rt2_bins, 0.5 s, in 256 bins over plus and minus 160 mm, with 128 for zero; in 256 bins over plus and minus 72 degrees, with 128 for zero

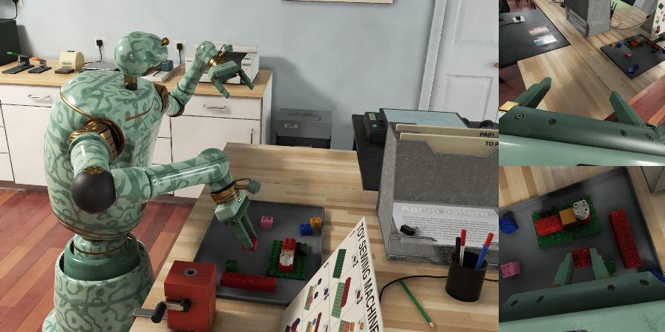R 552 -330 68, 46 -5 -89, -11 -99 0, 30. L 415 378 263, 68 -48 -56, -64 -76 -11, 110. Base. Camera 677 -1387 720, -11 91 -39, 99 13 2

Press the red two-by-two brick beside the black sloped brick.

0 190 174 127 128 128 133 255 128 128 128 128 128 128 0 128 128 128
